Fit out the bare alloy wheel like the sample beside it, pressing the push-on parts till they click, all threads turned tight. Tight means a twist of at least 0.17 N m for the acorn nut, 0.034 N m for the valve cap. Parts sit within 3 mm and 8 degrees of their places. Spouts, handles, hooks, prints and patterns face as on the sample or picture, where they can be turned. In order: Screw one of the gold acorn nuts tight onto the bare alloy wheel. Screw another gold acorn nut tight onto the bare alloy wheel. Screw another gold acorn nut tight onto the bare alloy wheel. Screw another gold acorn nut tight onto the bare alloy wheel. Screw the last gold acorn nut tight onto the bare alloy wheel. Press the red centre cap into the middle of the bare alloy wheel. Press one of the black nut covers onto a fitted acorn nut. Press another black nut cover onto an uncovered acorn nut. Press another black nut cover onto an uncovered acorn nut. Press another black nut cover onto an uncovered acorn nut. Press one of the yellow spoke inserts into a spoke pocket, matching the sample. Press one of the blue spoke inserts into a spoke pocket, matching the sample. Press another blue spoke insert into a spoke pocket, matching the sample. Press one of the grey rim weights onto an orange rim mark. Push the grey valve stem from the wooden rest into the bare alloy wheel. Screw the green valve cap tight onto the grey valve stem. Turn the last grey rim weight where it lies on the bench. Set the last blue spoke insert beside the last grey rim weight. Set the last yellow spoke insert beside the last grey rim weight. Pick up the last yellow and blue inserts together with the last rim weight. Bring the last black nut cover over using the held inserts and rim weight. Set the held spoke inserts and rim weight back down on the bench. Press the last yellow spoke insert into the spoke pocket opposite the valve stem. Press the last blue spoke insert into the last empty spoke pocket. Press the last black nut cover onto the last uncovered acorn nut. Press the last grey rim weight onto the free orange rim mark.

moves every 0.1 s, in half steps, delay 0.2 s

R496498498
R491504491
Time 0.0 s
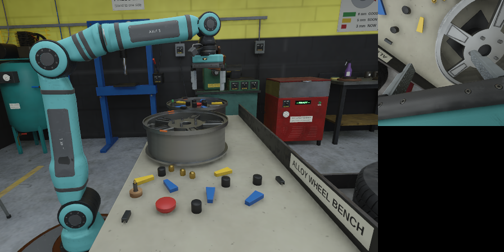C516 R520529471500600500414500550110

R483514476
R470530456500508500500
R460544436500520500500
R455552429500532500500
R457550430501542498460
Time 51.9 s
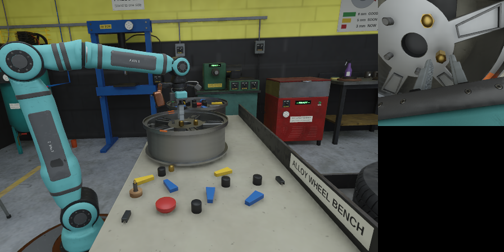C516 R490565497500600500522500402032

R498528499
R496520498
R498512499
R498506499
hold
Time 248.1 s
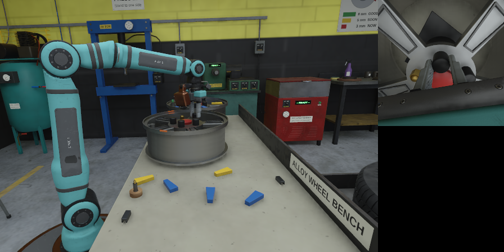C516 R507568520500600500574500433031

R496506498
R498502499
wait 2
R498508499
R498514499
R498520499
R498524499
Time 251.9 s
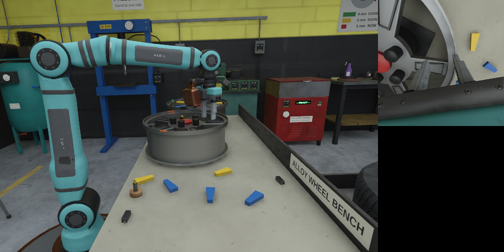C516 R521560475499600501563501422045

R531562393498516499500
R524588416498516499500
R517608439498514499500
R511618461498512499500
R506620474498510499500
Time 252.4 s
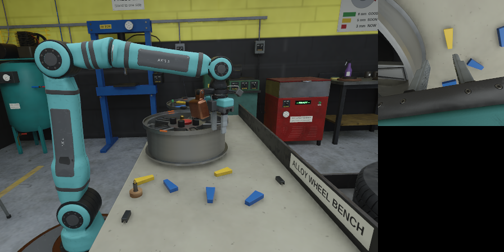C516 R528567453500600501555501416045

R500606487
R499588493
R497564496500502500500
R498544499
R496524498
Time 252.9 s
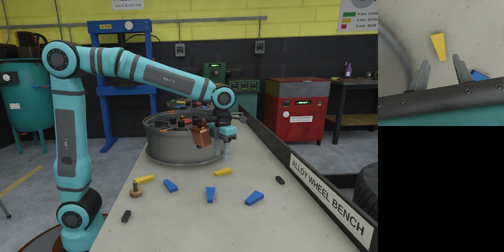C516 R530593446500600500548500412045

hold
hold
hold
R497512501
R496528503
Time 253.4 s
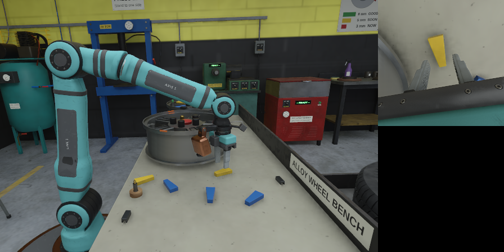C516 R530599445500600500547500412045

R496540503
R497538501
R498528499
R498518499
R498510499
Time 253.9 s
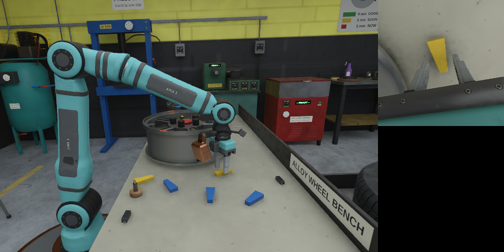C516 R530605446500600500547500412045

hold
hold
R497498501500500500460
R497498501500500500460
R497498501500500500467
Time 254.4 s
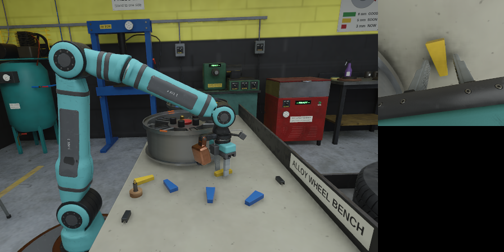C516 R530607446500600500547500412043

hold
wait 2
R496478500
R494456504
R491422509501496498500
R486400515501492498500
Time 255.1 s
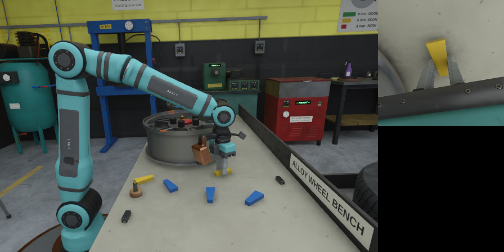C516 R530607446499600500547500412024

R483380521501478498500
R480372523500466500500
R480368526500450500500
R479366525500440500500
R477368529500434500500
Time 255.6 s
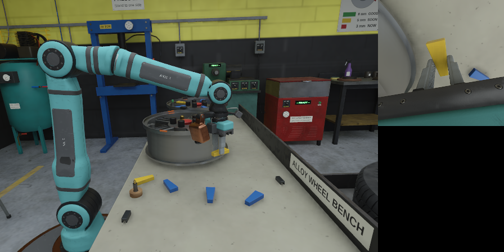C516 R528584450500600500559500419024

R472372535500430500500
R462386550500430500500
R448406568500430500500
R433438585500432500500
R424470599502432501500
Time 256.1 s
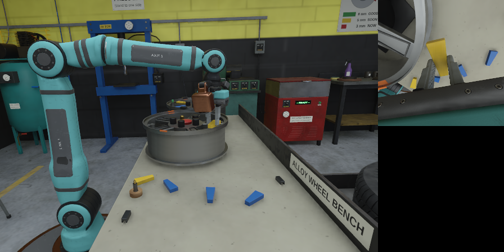C516 R522558457500600500590500456024

R419496605502430501500
R419508609502430501500
R417514609502430501500
R419516609502432501500
R418518607502432501500
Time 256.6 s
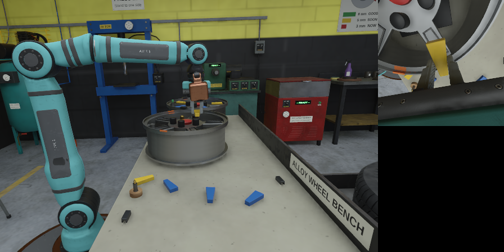C516 R507554478500600499600500505024

R417518609503432499500
R417518609503432499500
R419516609502432501500
R420518608502438501500
R420518608502446501500
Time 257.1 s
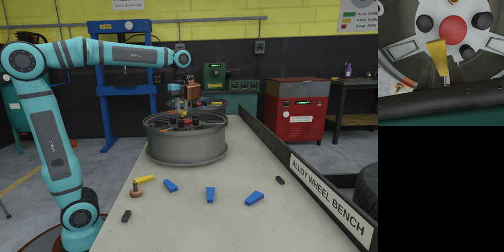C516 R490558501501600500585500553024

R422522604502458501500
R426524600502468501500
R438532585502478501500
R451536567
R468536542
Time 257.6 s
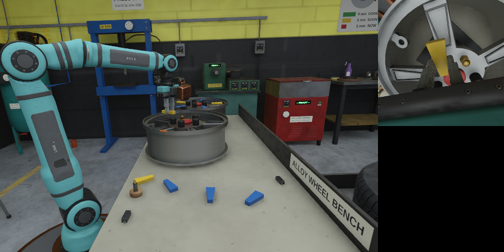C516 R474562523500600499562500579024

R482532522
R492522507
R497510501500500500500
hold
hold
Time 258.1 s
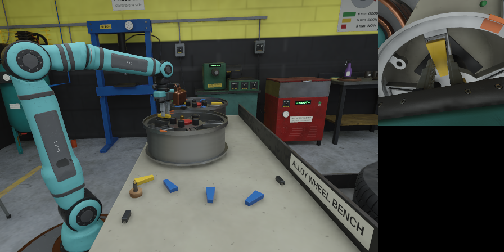C516 R469569530500600500559500581024

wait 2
R498502499
R498506499
R498510499
R499512497
R499512497
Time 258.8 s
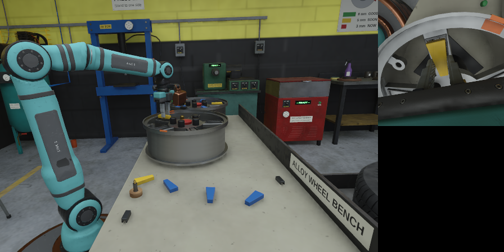C516 R469570530500600500559500581024

R499510497
hold
R498502499
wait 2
R498508499
R498514499
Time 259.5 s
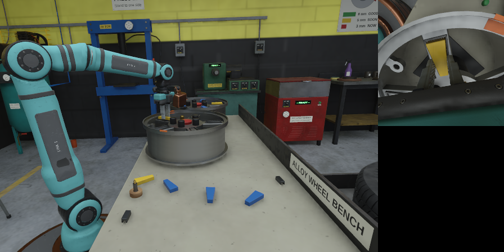C516 R469572530500600500559500581024

R498520499
R498526499
R498526499
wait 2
R498512499
R498502499
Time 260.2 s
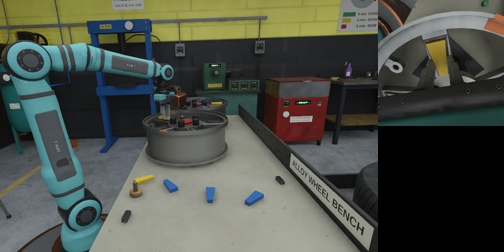C516 R469572530500600501559500581024

R498496499
R498494499
hold
hold
R498498499500500500500
hold
hold
hold
R498498499500500500512
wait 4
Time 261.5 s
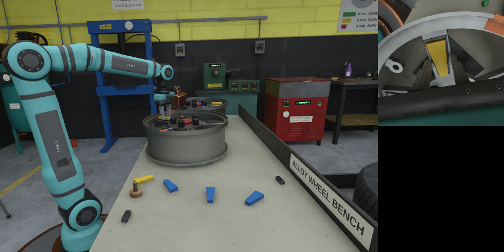C516 R469572530500600500559500581036

hold
R500476496
R502456487
R512440461500502500500
R524444429500504500500
R536458400500510500500
R542472383500518500508
R545486373498526499500
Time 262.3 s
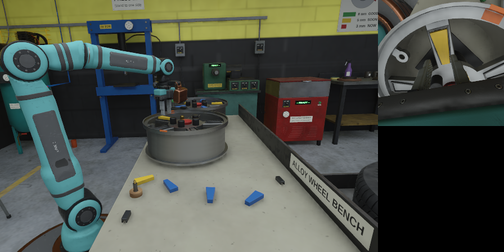C516 R471564525500600500560500580036

R547492369498532499500
R547496369498536499500
R547498369498536499500
R547498369498536499500
R550500368498536499500
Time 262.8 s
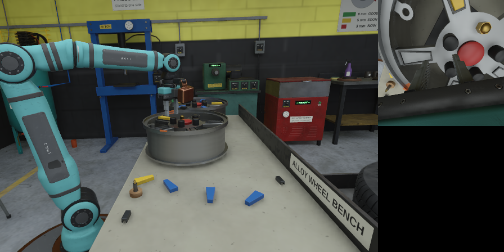C516 R480561500500600501573500568044

R550500368498536499500
R550500368498538499500
R547500369498538499500
R547502369498536499500
R547510369498536499500
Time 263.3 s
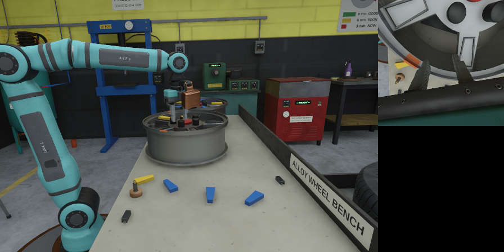C516 R490561476500600501587500549044

R548520372498536499500
R546538375498536499500
R543554381497536501500
R540570388497536501500
R536582395497536501500
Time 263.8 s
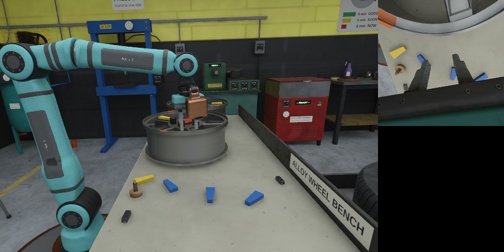C516 R501564447500600501597500522044

R536590400498534499500
R535594403498530499500
R533592407498524499500
R530588412498518499500
R527578424
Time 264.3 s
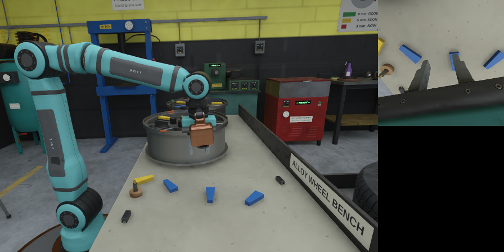C516 R508578427500600501600500500044

R521566435498506499500
R515548452
R511532465
R505516480
hold
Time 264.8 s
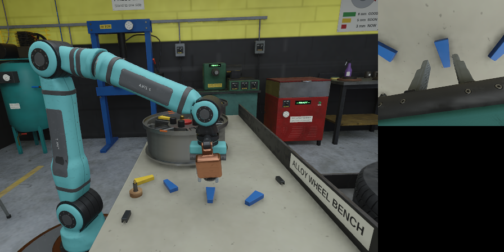C516 R515596410500600501599500489044

hold
hold
R497514501
R499528502
R499540502
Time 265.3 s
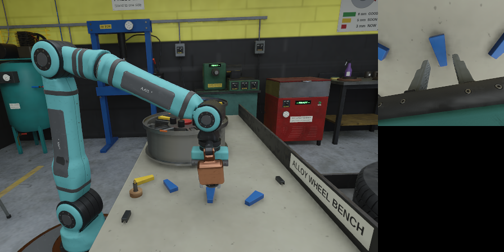C516 R516599407500600500599500489044

R500540500
R498530499
R498520499
hold
hold
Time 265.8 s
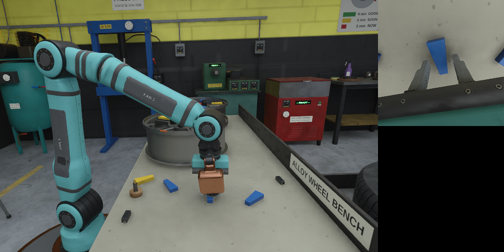C516 R516606407500600500599500489044

hold
R496498498500500500460
R496498498500500500460
R498498499500500500462
hold
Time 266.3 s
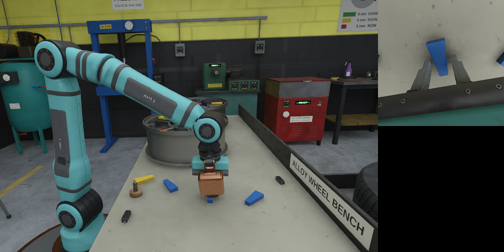C516 R516607407500600500599500489028

hold
hold
R492480507
R486460520
R473432540500492500500
R464414560500482500500
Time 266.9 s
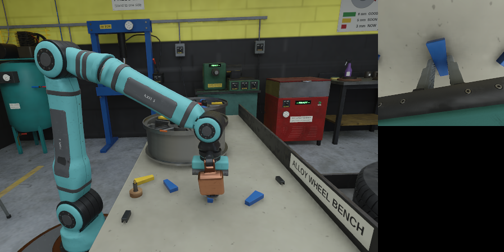C516 R516606408500600500599500489024

R456402574500456500500
R452398583500434500500
R450396587502412501500
R449396589502402501500
R448396591502398501500
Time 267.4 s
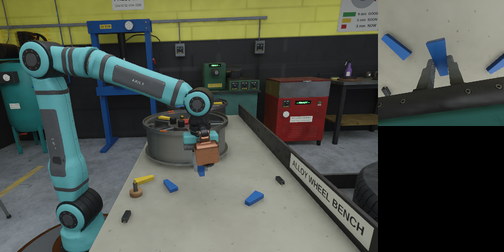C516 R508588421500600499599500515024

R448398591502398501500
R446400591502396501500
R444406595502396501500
R440420604503396499500
R436436611503396499500
